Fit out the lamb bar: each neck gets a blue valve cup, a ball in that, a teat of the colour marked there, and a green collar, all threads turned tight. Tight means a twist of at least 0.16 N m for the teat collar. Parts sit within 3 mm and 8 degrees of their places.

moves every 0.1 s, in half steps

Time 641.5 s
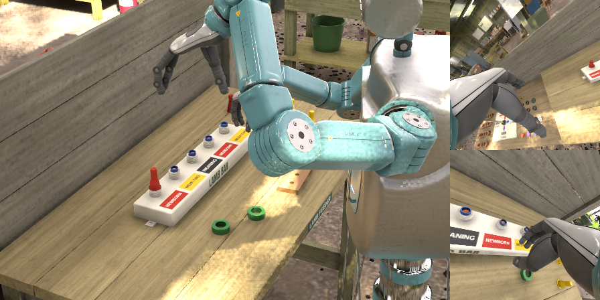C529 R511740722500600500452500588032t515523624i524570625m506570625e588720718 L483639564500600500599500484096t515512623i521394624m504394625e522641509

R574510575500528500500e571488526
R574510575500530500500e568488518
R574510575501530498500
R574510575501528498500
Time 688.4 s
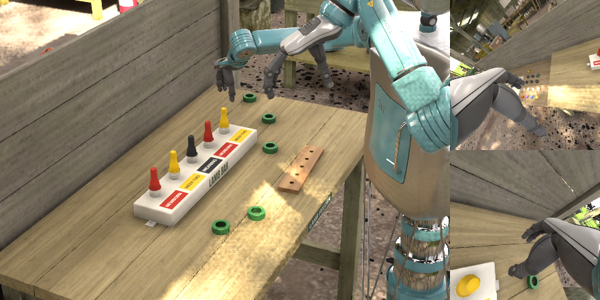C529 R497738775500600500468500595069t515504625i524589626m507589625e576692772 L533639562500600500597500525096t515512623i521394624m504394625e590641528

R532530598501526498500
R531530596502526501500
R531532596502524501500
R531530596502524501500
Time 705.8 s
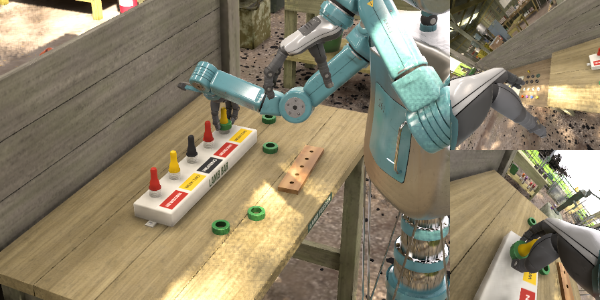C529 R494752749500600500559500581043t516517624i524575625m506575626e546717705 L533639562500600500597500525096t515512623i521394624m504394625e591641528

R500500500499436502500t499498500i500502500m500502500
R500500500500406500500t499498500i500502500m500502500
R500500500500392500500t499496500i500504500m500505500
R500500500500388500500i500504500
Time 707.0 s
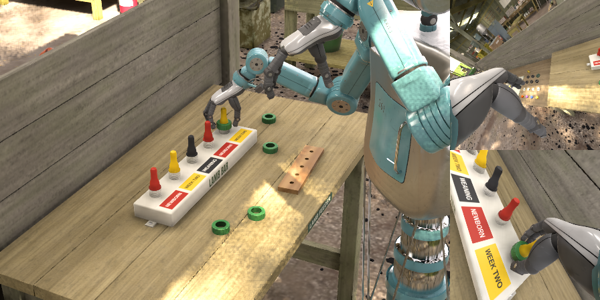C529 R494752748500600501401500483052t515513624i524580625m506581625e584728742 L533639562500600500597500525096t515512623i521394624m504394625e591641528

R498498504498388499500e466446568
R500498504498388499500
R498498504498390499500
R498498504498396499500
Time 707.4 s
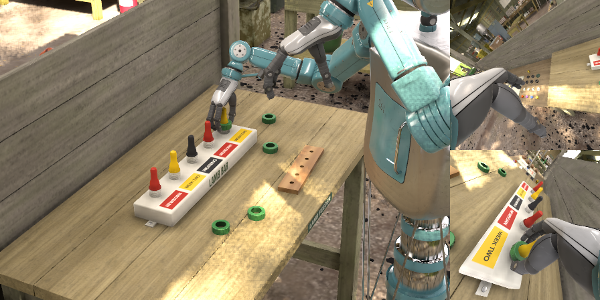C529 R494752748501600501445501416052t515513624i524580625m506581625e574716754 L533639562500600500597500525096t515512623i521394624m504394625e591641528

R499498502497434501500
R501498503499476502500
hold
hold
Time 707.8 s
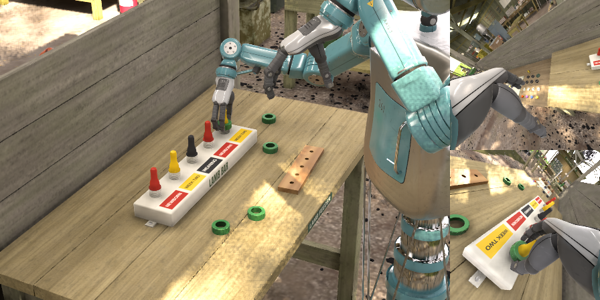C529 R494752749500600500463500407052t515513624i524580625m506581625e567711756 L533639562500600500597500525096t515512623i521394624m504394625e591641528

R498500499500504500500t500504500i500497500m500498500
R498500499500506500500t500506500i500495500m500495500
R500500500500508500500i500495500
R500500500500510500500t500505500i500495500m500495500
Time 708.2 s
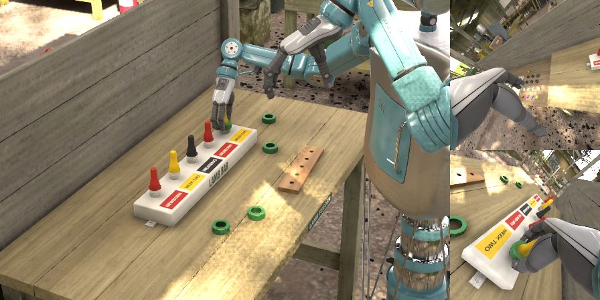C529 R494752749500600500459500409044t515517625i524576625m506577625e568711756 L533639562500600500597500525096t515512623i521394624m504394625e591641528

R501500498500516500500t500499500i500496500m500496500
R501500498500528500500t500502500i500499500m500499500
R500502500501560498500t501508499i499498500m500499500e545536487
R500502500500594500500t502514498i499496499m500497499
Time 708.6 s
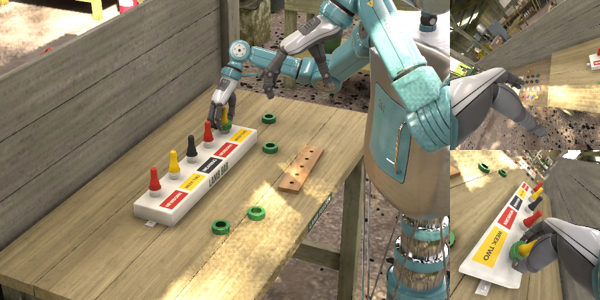C529 R494752749501600500438501422042t514517625i524574626m506575625e574715755 L533639562500600500597500525096t515512623i521394624m504394625e591641528

R500500500500610500500t502514498i499495499m500496499
R500500500500612500500t502515498i499493499m500493499e550554449
R498500499499612502500i499492499
R498500499499614502500
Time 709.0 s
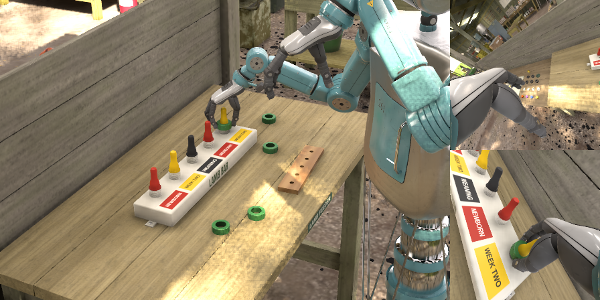C529 R494752749500600500400500492040t514519625i524574626m506575625e584727744 L533639562500600500597500525096t515512623i521394624m504394625e591641528

R498500499500614500500t502514497m500493498
R498500499500612500500
R500500500500612500500
R500500500501612498500
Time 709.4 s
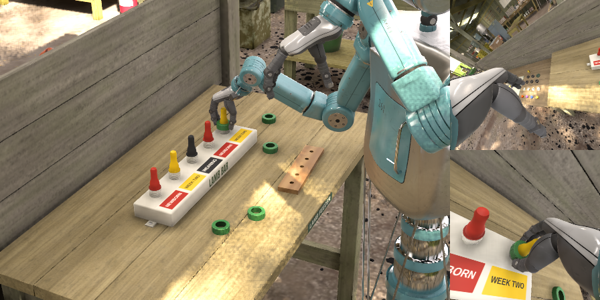C529 R494752749499600499427500569040t515519624i524574626m507574625e579733726 L533639562500600500597500525096t515512623i521394624m504394625e591641528

R498500499501614498500
R498500499501614498500
R500500500501612498500
R500500500501612498500
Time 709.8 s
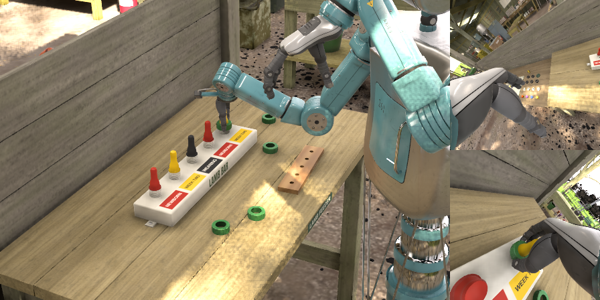C529 R494752749500600499513501599040t515519624i524573626m507574625e561729711 L533639562500600500597500525096t515512623i521394624m504394625e591641528

R500500500501612498500
R500500500503604499500e413428474
R501500498503566499500
hold
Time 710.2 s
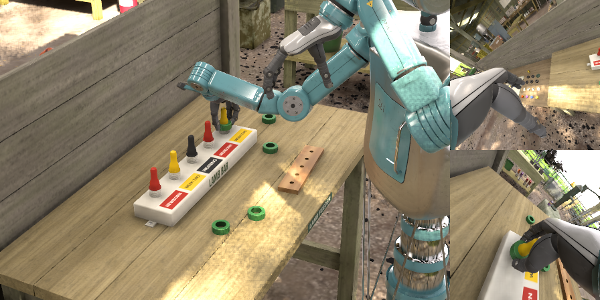C529 R494753749500600500567499574040t515519624i524574626m507574625e545716705 L533639562500600500597500525096t515512623i521394624m504394625e591641528

R500500500
hold
Rt501511498i500495499m499495499
R500500500499494502500t500504500i500498500m500498500
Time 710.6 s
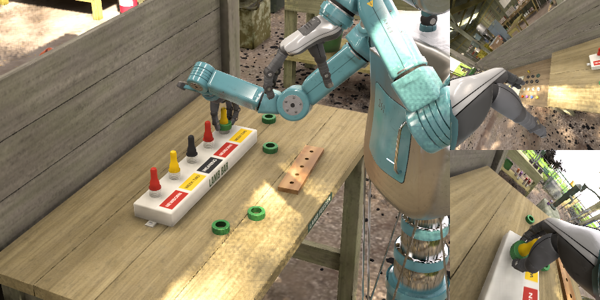C529 R494753749500600500567500575040t515519624i524574626m506574625e544716705 L533639562500600500597500525096t515512623i521394624m504394625e591641528

R500500500500490500500t500499500i500501500m500501500
R500500500500482500500t500499500i500501500
R500500500500468500500t500498500i500502500m500502500
R500500500500436500500t500498500i500502500m500503500
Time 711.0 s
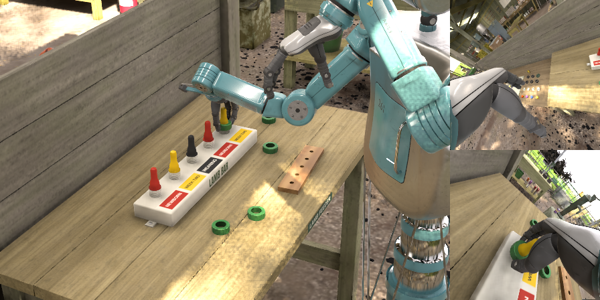C529 R494752749500600500550500586045t516516625i524576626m506576625e548719705 L533639562500600500597500525096t515512623i521394624m504394625e591641528

R500500500500406500500t499495500i500505500m500505500
R500500500500392500500t499497500
R500500500500388500500m500502500
R499500502500388500500e586538574
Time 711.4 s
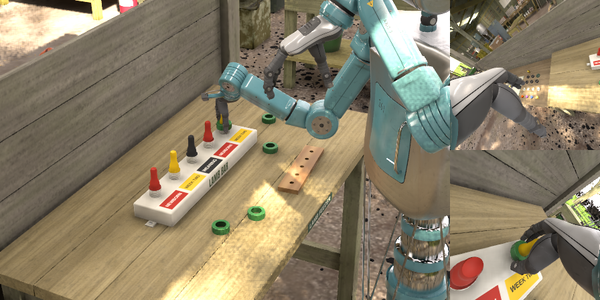C529 R494753748500600500473500596052t515513625i524580626m506580625e565731709 L533639562500600500597500525096t515512623i521394624m504394625e591641528

R501500503500388500500
R502500501500388500500e573510594
R500500500498388499500
R500500500498388499500
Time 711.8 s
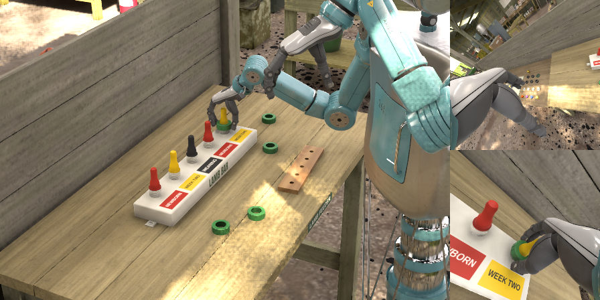C529 R494753748501600501410500545052t515513625i524580626m506580625e580733728 L533639562500600500597500525096t515512623i521394624m504394625e591641528

R499498502497388501500
R498498504497388501500
R498498504498388499500e488450580
R500500504498390499500
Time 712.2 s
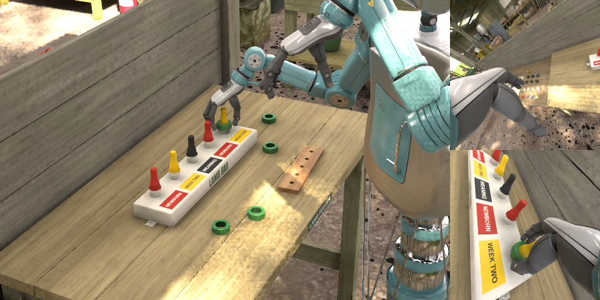C529 R494753748500600501404501473052t515513625i524580626m506580625e583725747 L533639562500600500597500525096t515512623i521394624m504394625e591641528

R498500504498390499500
R498498504498388499500e426438536
R498496504498396499500
R498496504497434501500
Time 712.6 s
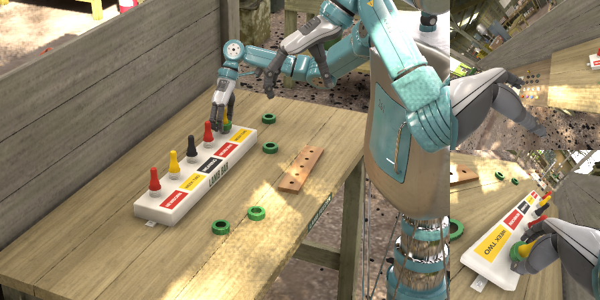C529 R494753748500600500453501412052t515513625i524580626m506580625e570713755 L533639562500600500597500525096t515512623i521394624m504394625e591641528

hold
hold
hold
R500502500500504500500t500504500i500497500m500497500
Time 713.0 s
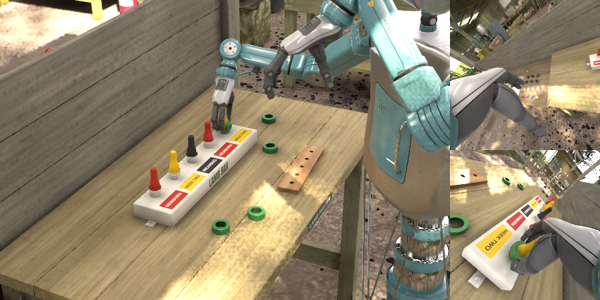C529 R494752749500600500462500407052t515513625i524580626m506580625e567711756 L533639562500600500597500525096t515512623i521394624m504394625e591641528

R500502500500506500500t500506500i500494500m500495500
R500500500500506500500m500495500
R500500500500508500500t500505500i500494500m500495500
R500500500500516500500t500502500i500498500m500499500
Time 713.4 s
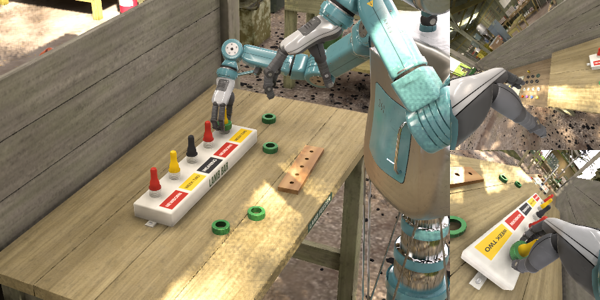C529 R494752749500600500457500410042t515517625i524575626m506575626e568712756 L533639562500600500597500525096t515512623i521394624m504394625e591641528

R500500500500528500500t501507499i499497499m500498499
R500500500503562499500t502512498i499495499m500496499
R501500498501594498500t502513498i499494499m500495499e568550479
R501500498499608502500t502514498i499492499m500494499
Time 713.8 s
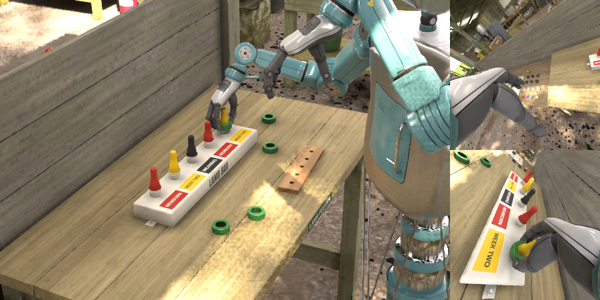C529 R494753749501600500418501443040t514519624i524574626m506574625e578718754 L533639562500600500597500525096t515512623i521394624m504394625e591641528

R500500500499612502500e552556450
R500500500500614500500m500494498
R498500499500614500500
R499500497500612500500e484542410
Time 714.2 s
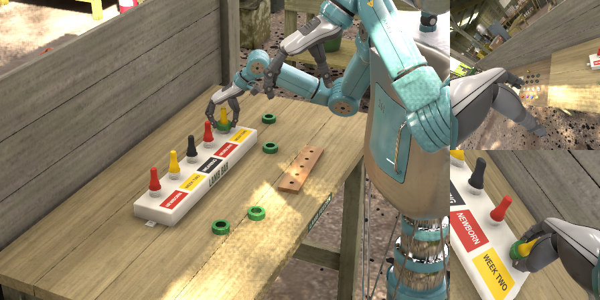C529 R494753749500600500403500523040t514519625i524574626m507574625e585729741 L533639562500600500597500525096t515512623i521394624m504394625e591641528

R499500497500612500500
R498500499500614500500
R498500499503614499500
R499500497501612498500
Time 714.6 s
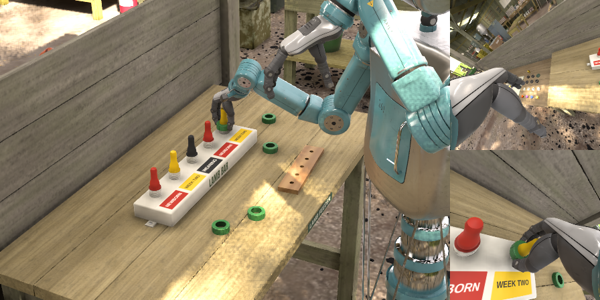C529 R494753749499600499452500588040t514519625i524574626m507574625e575734722 L533639562500600500597500525096t515512623i521394624m504394625e591641528

R499500497501612498500
R498500499501614498500t503514497
R498500499501614498500e407448458
R498500499501612498500
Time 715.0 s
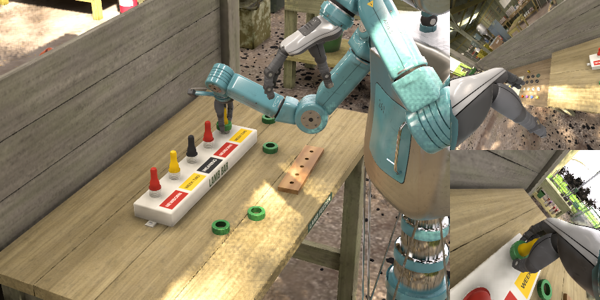C529 R494753749499600500533501594040t514519624i524573626m507573625e557726709 L533639562500600500597500525096t515512623i521394624m504394625e591641528

R498500499501604498500e410426472
R499500497501566498500
R499498497501524498500
hold
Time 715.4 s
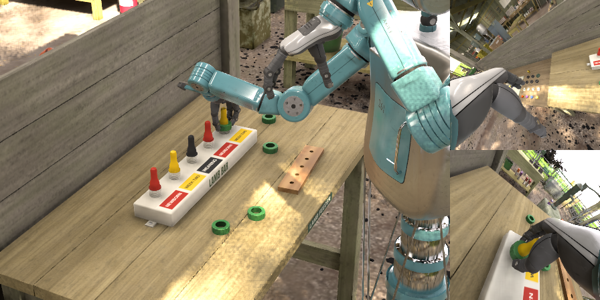C529 R494753749500600501567500574040t515519624i524573626m507573625e545716705 L533639562500600500597500525096t515512623i521394624m504394625e591641528

hold
hold
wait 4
R498498499498496499500t501507499i500496499m500497499
R498498499498490499500t500499500i500499500m500499500
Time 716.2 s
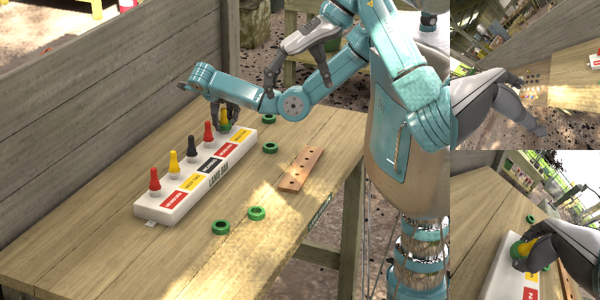C529 R494753749500600500566500575040t515519624i524574626m507574625e545716705 L533639562500600500597500525096t515512623i521394624m504394625e591641528

R498498499500482500500i500501500m500501500
R498498499500468500500t500498500i500501500m500502500
R500500500500436500500t500498500i500502500m500502500
R499500502500406500500t500497500i500502500m500502500
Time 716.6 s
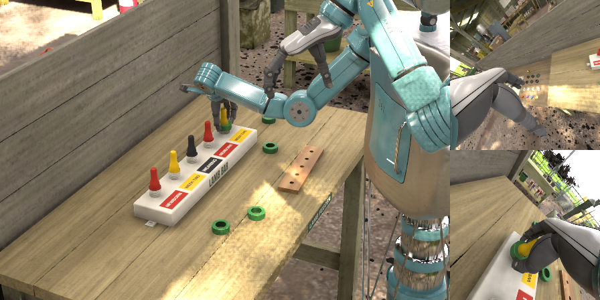C529 R494753749500600500550500586044t515517624i524576626m506576625e551722705 L533639562500600500597500525096t515512623i521394624m504394625e591641528

R500500500500392500500t500496500i500505500m500504500
R502500501500388500500
R501500503500388500500i500502500e589538573
R500500500500388500500e584524593
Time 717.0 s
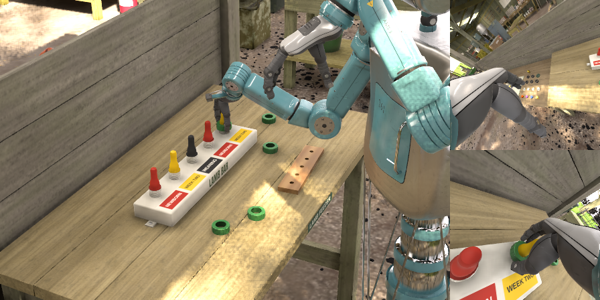C529 R494753749500600500463500593052t515513624i524580626m506580625e569733714 L533639562500600500597500525096t515512623i521394624m504394625e591641528

R500502500500388500500t501500500
R502502501498388499500
R501500503498388499500
R499498502497388501500
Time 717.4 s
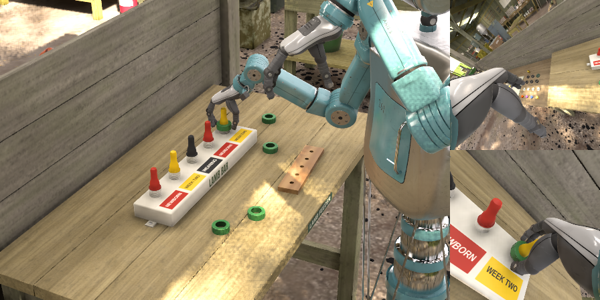C529 R494753748501600501406500535052t515513624i524580626m506580625e583732733 L533639562500600500597500525096t515512623i521394624m504394625e591641528

R499500502497388501500
R500500504498390499500
R500500504498390499500e465444566
R498498504498388499500
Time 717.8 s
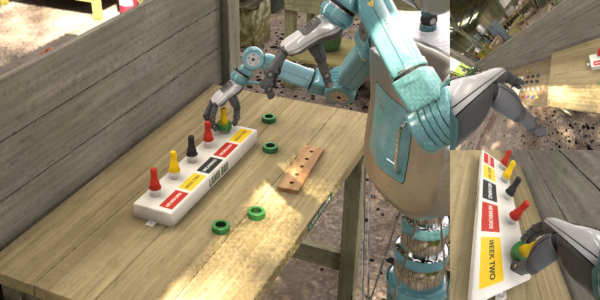C529 R494753748500600501411501454052t515513624i524580626m506580625e582722751 L533639562500600500597500525096t515512623i521394624m504394625e591641528

R498498504498388499500
R498498504498396499500
R499496502497434501500
hold
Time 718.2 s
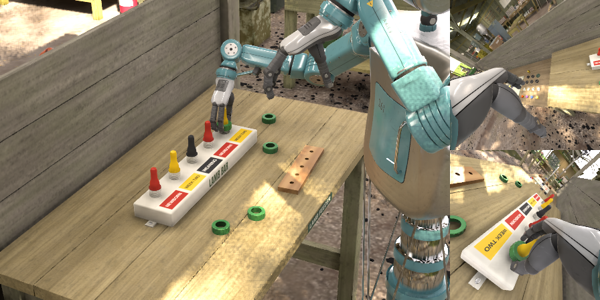C529 R493753748500600500461500408052t515513624i524580626m506580625e567710756 L533639562500600500597500525096t515512623i521394624m504394625e591641528

R502500501
hold
hold
hold
R500502500
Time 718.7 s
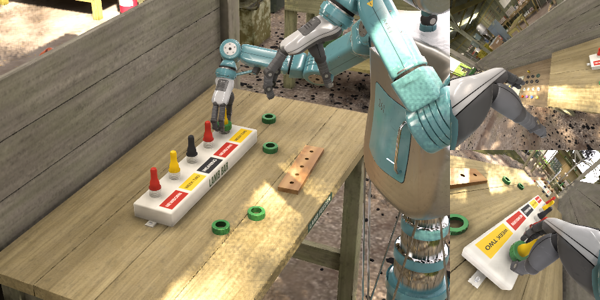C529 R494753749500600500462500407052t515513624i524580626m506580625e567710756 L533639562500600500597500525096t515512623i521394624m504394625e591641528

R500504500
hold
hold
hold
R500500500500502500500t500505500i500494499m500495500
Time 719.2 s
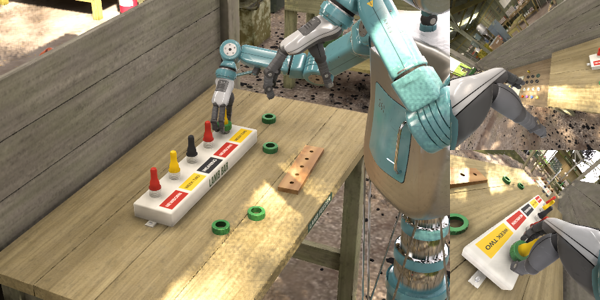C529 R494753749500600500462500407052t515513624i524580626m506580625e567710756 L533639562500600500597500525096t515512623i521394624m504394625e591641528

R500500500500506500500
R500500500500506500500t500505500i500495500m500495500
R500500500500508500500t500504500i500496500m500495500
R500498500500516500500t500501500i499500500m500499500
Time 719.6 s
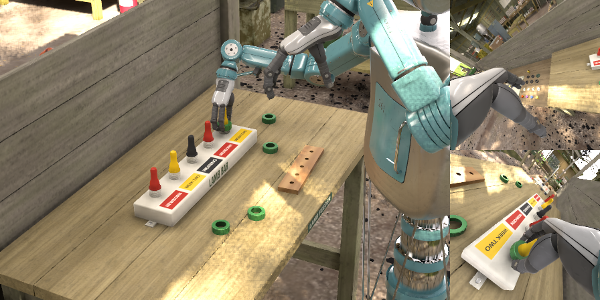C529 R494753749500600500458500409043t515517624i524575625m506575625e568711756 L533639562500600500597500525096t515512623i521394624m504394625e591641528

R500500500502528501500t500506499i499498499m500498499e524522495
R500500500500562500500t501511498i499496499m500496498
R500500500500594500500t501513498i499494499m500495498
R500500500500608500500t502513498i499493499m500494499e568554468
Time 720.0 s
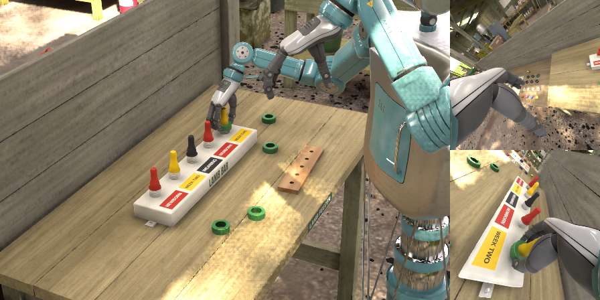C529 R494753749500600500430500428041t515518624i524574625m506574625e578718754 L533639562500600500597500525096t515512623i521394624m504394625e591641528

R500500500500612500500
R500500500500614500500e530552435
R500500500500614500500
R500500500500612500500
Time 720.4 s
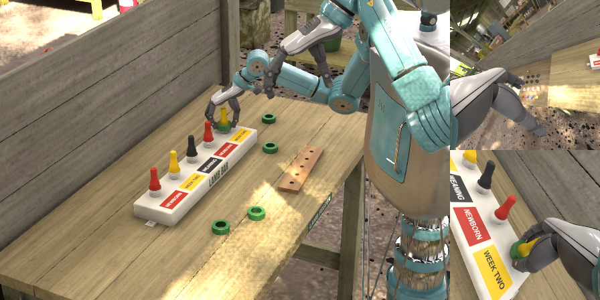C529 R494753749500600500400500503040t515519624i524574625m506574625e585729741 L533639562500600500597500525096t515512623i521394624m504394625e591641528

R499500497500612500500
R499500497500614500500
R498500499500614500500
R498500499501612498500
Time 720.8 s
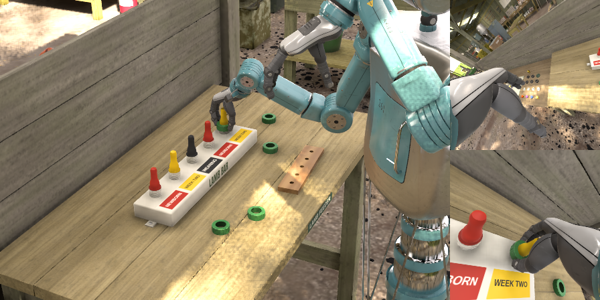C529 R494753749499600499443500582040t515519624i524574625m506574625e575733722 L533639562500600500597500525096t515512623i521394624m504394625e591641528

R499500497501612498500
R499500497501612498500
R498500499501612498500
R498500499501612498500
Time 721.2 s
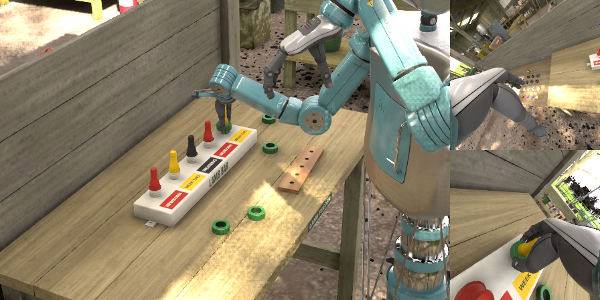C529 R494753749499600500523500597040t515518624i524574625m506574625e557726708 L533639562500600500597500525096t515512623i521394624m504394625e591641528

R498500499501606498500
R498500499499566497500e441448486
R498500499498524499500
hold
